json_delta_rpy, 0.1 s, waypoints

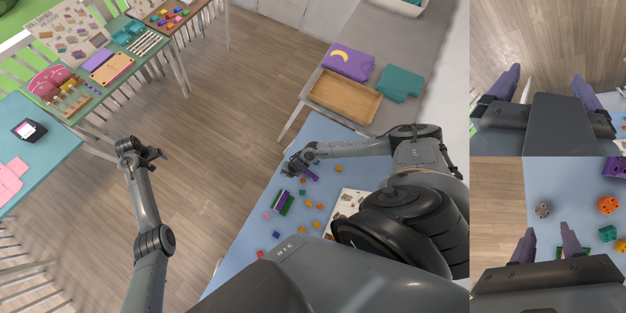R 219 -393 833, 0 0 -100, -80 -61 0, 44. L 607 188 980, 0 0 -100, 0 -100 0, 94. Base. Camera 205 -28 1731, 27 -17 -95, -53 -85 0

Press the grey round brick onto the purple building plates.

{"right": {"position": {"x": 17.6, "y": -13.4, "z": -10.3}, "rotation": {"roll": 0.0, "pitch": 0.0, "yaw": 2.0}}, "left": {"position": {"x": -0.4, "y": 0.2, "z": 0.6}}, "base": {"forward": 0.1, "left": 0.1, "turn_left": 0.0}}
